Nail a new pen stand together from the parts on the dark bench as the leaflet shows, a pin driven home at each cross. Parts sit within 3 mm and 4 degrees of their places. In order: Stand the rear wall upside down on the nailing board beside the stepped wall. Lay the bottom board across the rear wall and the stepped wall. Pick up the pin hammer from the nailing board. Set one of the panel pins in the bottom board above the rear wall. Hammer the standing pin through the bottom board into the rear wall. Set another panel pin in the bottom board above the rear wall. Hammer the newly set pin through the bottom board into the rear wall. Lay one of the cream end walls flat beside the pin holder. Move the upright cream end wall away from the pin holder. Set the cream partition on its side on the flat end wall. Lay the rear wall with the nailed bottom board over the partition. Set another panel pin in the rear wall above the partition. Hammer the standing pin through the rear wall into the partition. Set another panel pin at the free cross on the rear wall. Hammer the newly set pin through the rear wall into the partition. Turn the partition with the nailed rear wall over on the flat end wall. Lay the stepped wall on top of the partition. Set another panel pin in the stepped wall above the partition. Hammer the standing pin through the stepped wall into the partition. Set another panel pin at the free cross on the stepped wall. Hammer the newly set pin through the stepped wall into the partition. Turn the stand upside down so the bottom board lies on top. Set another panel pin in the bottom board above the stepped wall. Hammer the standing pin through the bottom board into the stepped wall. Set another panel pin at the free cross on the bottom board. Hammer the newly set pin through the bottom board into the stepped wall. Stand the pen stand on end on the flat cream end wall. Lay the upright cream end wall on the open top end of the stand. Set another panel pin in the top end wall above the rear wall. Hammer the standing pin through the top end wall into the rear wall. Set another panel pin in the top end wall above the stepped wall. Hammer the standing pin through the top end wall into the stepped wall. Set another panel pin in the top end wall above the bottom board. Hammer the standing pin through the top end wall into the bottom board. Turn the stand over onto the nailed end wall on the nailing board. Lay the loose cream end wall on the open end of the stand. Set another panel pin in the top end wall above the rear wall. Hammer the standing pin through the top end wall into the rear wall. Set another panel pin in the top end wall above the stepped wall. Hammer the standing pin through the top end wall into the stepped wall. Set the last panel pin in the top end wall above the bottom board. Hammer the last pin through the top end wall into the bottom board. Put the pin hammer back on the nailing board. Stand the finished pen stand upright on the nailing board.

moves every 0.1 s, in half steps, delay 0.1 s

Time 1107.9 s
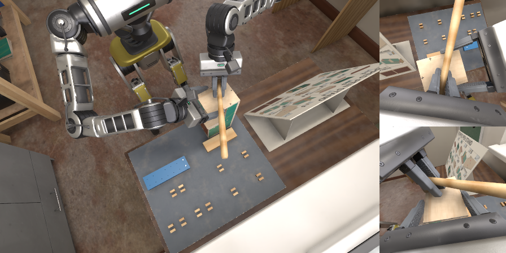C570 R511641323576548545550501414086e405645305 L514637325502592460400501497012e556606401

L504538497
L503546495
L505552495
L505554495
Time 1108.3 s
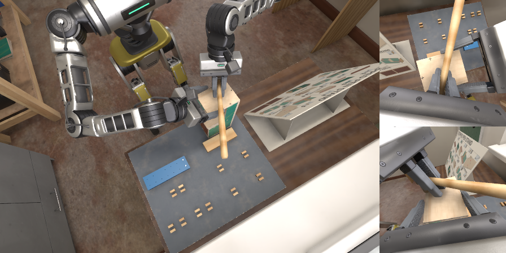C570 R511641323576548544550500414086e405645305 L514638325502592461400501497012e556607401

hold
hold
hold
hold
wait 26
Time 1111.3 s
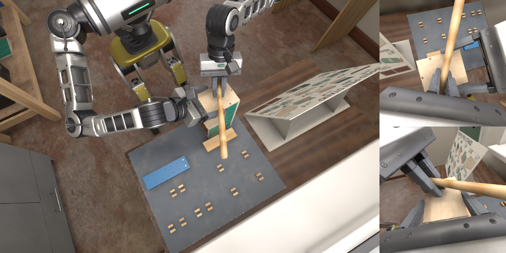C570 R511641323576548544550500413086e405645305 L514638325501592462400500497012e556607401

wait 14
L505548493
L505538495
L503526495
L501516496
L500510498
hold
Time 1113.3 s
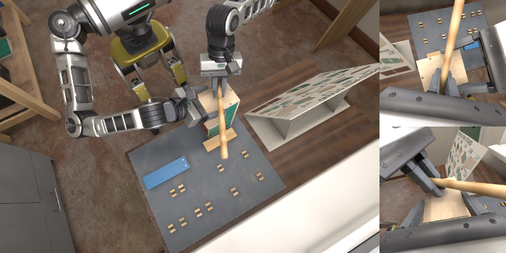C570 R511641323576548544550501414086e405645305 L514638325502592461400501497012e556607401

hold
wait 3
L502514498
L502520498
L502528498
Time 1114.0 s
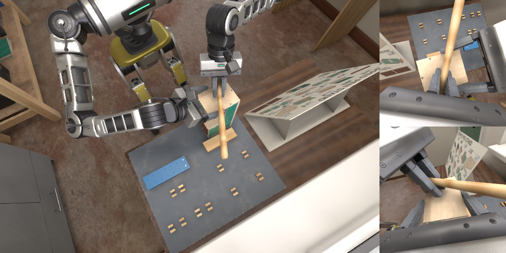C570 R511641323576548545550501414086e405645305 L514638325502592460400501497012e556607401

L504538497
L503546495
L505552495
L505554495
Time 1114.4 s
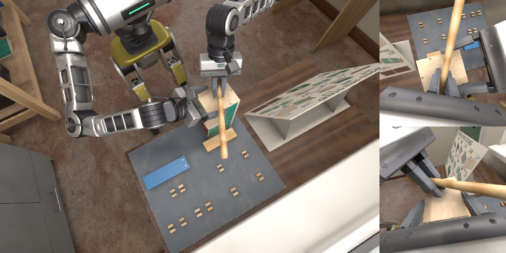C570 R511641323576548544550500414086e405645305 L514638325502592461400501497012e556607401

hold
hold
hold
hold
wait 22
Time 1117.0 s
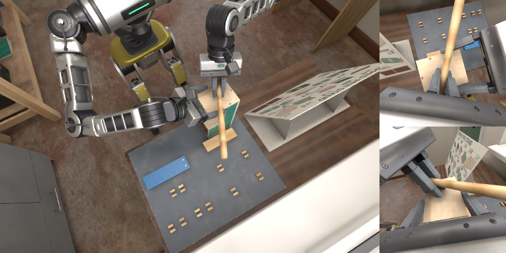C570 R511641323576548544550500413086e405645305 L514638325501592462400500497012e556607401

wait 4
L505550493
L503540495
L503526495
L501518496
L500512498
L500510498
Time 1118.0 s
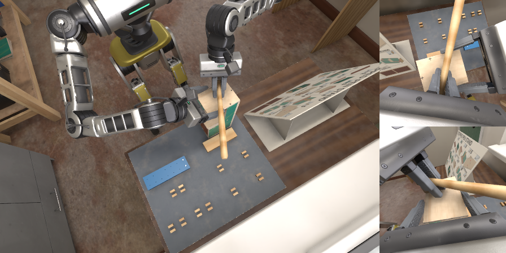C570 R511641323576548544550500414086e405645305 L514638325502592461400501497012e556607401

hold
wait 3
L500514500
L502520498
L502528498
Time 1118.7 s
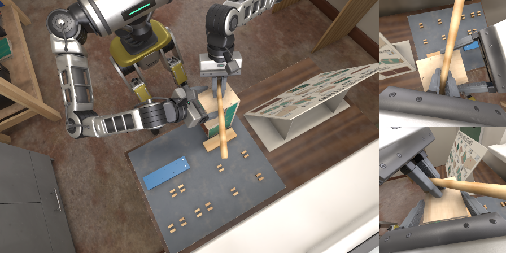C570 R511641323576548545550501414086e405645305 L514638325502592460400501497012e556607401

L504538497
L503546495
L505552495
L505554495
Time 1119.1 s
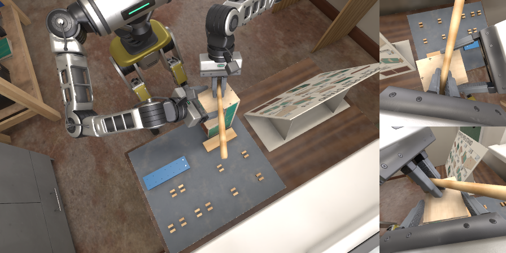C570 R511641323576548544550500414086e405645305 L514638325502592461400501497012e556607401

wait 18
L505550493
L505540495
L503528495
L501520496
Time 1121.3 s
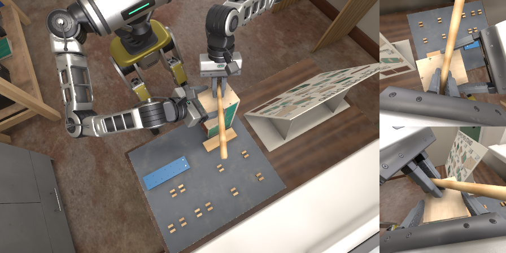C570 R511641323576548544550500414086e405645305 L514638325502592462400501497012e556607401

L500512498
hold
hold
hold
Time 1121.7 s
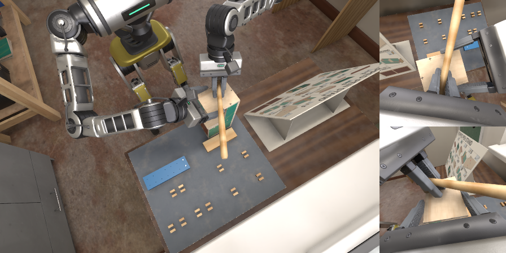C570 R511641323576548545550501414086e405645305 L514638325502592461400501497012e556607401

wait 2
R502502498500500500514 L500498498
L500480498
L500456498
L500442502
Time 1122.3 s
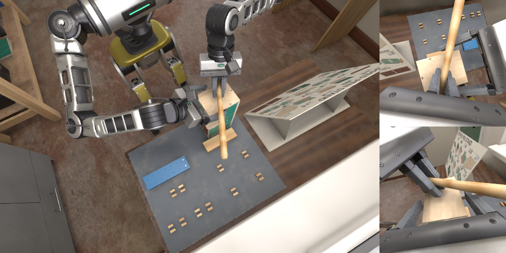C570 R512641322576548545551501414100e405645305 L514637324502592460400500497012e556606401

L500450502
R498502498 L500464500
R480496490 L500482500
R459492478 L502494498
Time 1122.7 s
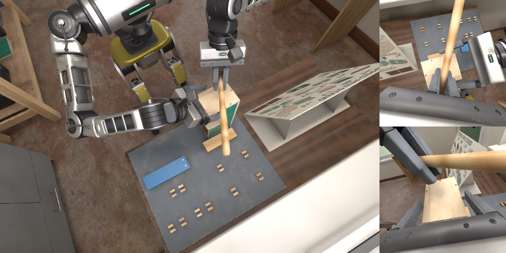C570 R511641322576548545550501414100e405645305 L514627324502592460400500497012e555602400

R436492464500502500500 L511496482
R421496453500504500460 L523492463
R418498437502514498460 L536490444
R423500422502524498460 L543488432
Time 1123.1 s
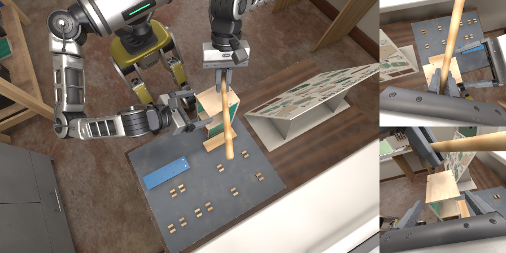C570 R499639315577548543549500413098e393644304 L517625321501592460400500497012e554601398

R426500415501532496460 L539488441
R427500411501534496460 L528490458
R427504411501536496483 L514494479
R432514414501534496500
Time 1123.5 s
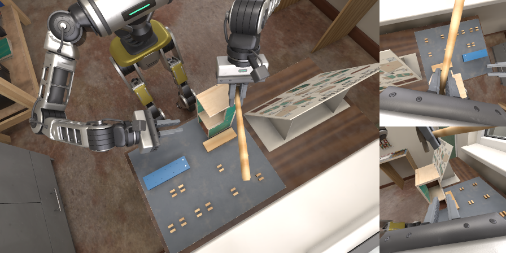C570 R483639297585545526529500404018e374642308 L524623309501592461400500497012e550600392

R448546435501528496500 L500500500
R467580458502518498500
R488602480500510500500
R503610495
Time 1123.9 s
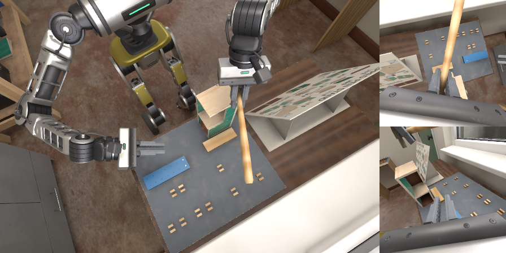C570 R471648283590542509509501400012e361642314 L525623308502592460400501497012e549600392

R511614506
R509612506
R509610506500500500500
R509604506
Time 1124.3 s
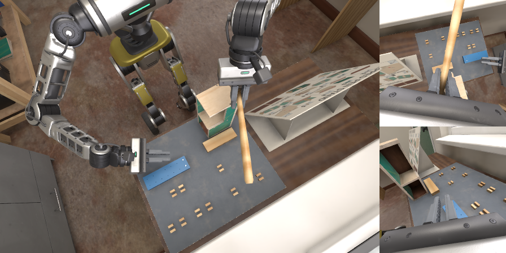C570 R472672283590543507508500400012e363651319 L525623308502592460400501497012e549600392

R507582505
R503556504
R502528502
R500510502
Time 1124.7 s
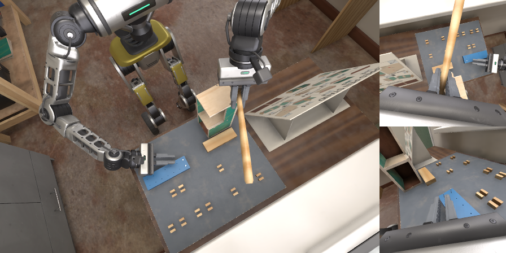C570 R474689284590542507508500400012e366659323 L525623308502592460400501497012e549600392

hold
hold
hold
hold
R518504498499500506500
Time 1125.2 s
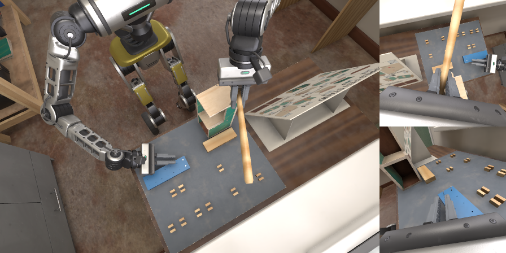C570 R474691284590543507508500400012e367660323 L525623308502592460400501497012e549600392

R535508499498500513500
R540510498499500515500
R533512500498500513500
R518508500500500508500
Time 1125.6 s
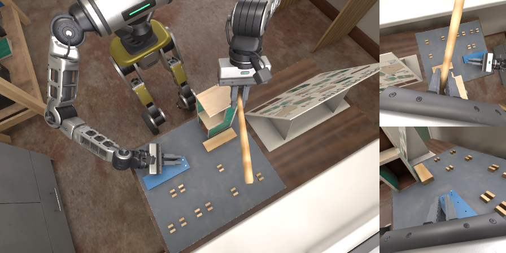C570 R481692284586550507508500400012e372659320 L525623308502592460400501497012e549600392

R506502501
hold
R500500500500500500497
hold
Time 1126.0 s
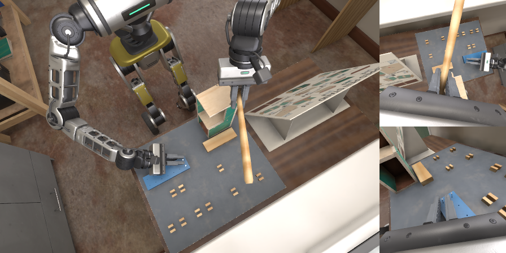C570 R482693284585552507508500400010e374659318 L525623308502592460400501497012e549600392

R500500500500500500497
hold
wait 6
R500498500
R500490500
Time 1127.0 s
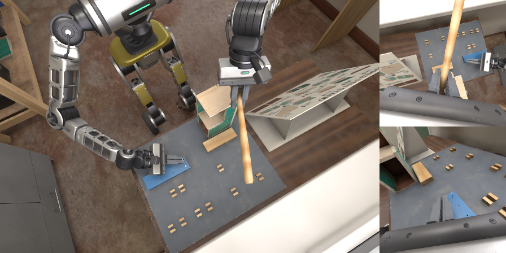C570 R482693284585552507508500400002e374659318 L525623308502592460400501497012e549600392

R500482500
R498482502499500496500
R497486505500500492500
R493492507501500485500
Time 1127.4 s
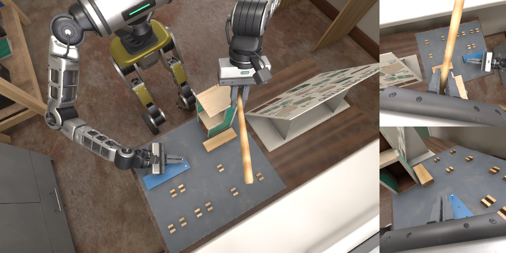C570 R482690284586551507508500400002e373658318 L525623308502592460400500497012e549600392

R493496507501500484500
R495500505500500488500
R498504502
R500522502
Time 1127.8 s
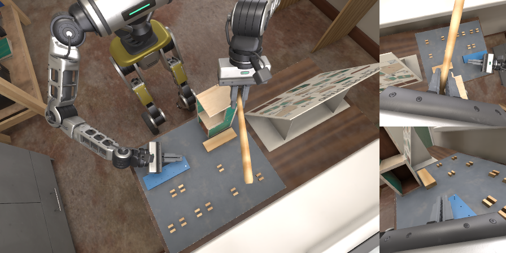C570 R481689285590543507508500400002e371660321 L525623308502592460400500497012e549600392

R500534500502500500500
R498532500
hold
R496516503501500504506
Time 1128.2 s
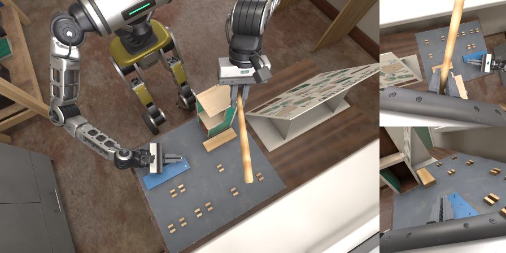C570 R481693285591541507508500400003e372662323 L525623308502592460400501497012e549600392

R498508500500500502506
hold
hold
hold
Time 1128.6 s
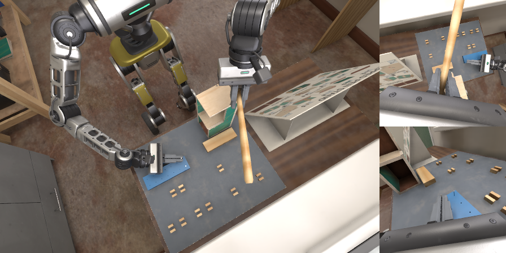C570 R481694285591541507508500400001e373663323 L525623308502592460400501497012e549600392

hold
R498488500500500502490
R498466500
R502438500
R500428502498498502500
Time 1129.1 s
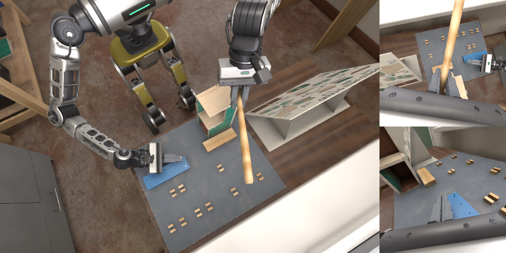C570 R481690285591541507508500400001e371661322 L525623308502592460400500497012e549600392

R500412502500496502500
R500400500500496500500
R500392500500496500500
R500392502500494500500
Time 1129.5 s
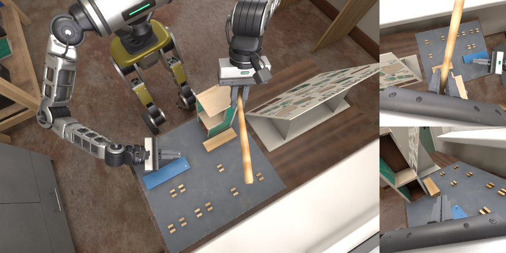C570 R481672285590542509509500400001e369653316 L525623308502592460400501497012e549600392

R500392502
R500392502500496500500
R508394509500494500500
R520402518500492500500
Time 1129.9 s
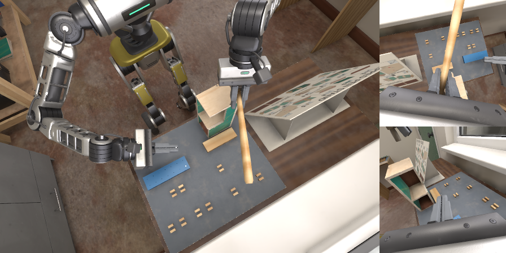C570 R481649286590543511513500401001e370645311 L525623308502592460400501497012e549600392

R542430534500490500500
R559462549500490498500
R566486556500490498500
R566498556500490500500
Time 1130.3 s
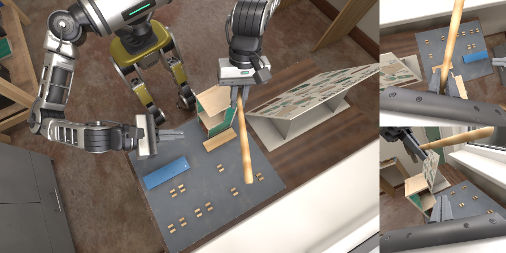C570 R489634293589543517519500402001e379641305 L525623308502592460400501497012e549600392

R566504556500490500500
R566506556500492500500
R566504556500492500500
R564504554500492498500
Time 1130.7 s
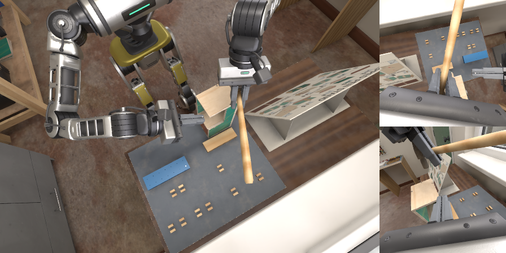C570 R503634305587543524526500403001e391642303 L525623308502592460400501497012e549600392

R552504545500492498500
R537502533500494500500
R520500518
hold
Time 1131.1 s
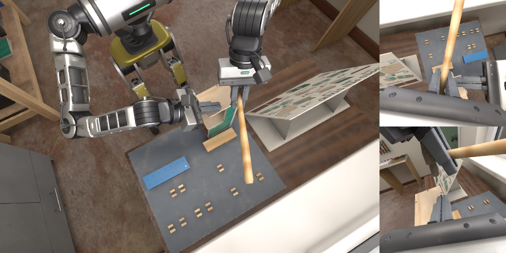C570 R515635314586542528531500405001e403643304 L525623308502592460400501497012e549600392

hold
hold
hold
R518504507502500498500 L500496502
R535508513 L500496502500500502500
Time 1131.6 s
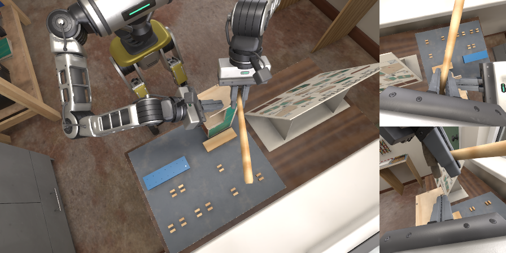C570 R516635315586542529531500405001e403643304 L525623308502592460400501497012e549600392

R542512514
R535512511500500498500
R520508506 L500498500
R505504503
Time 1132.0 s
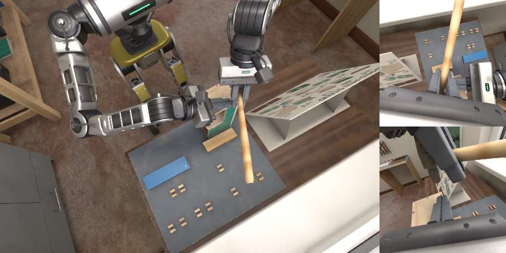C570 R523637318586541529532500405001e410644305 L525623308501592460400500497012e549600392

R500506498
R500510500
R500508500
hold
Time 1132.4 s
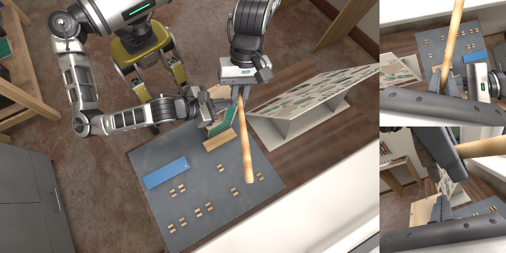C570 R524638318587540529532500405001e410645306 L525622308501592460400500497012e549599392

hold
L502566500
L504610499
L502532500
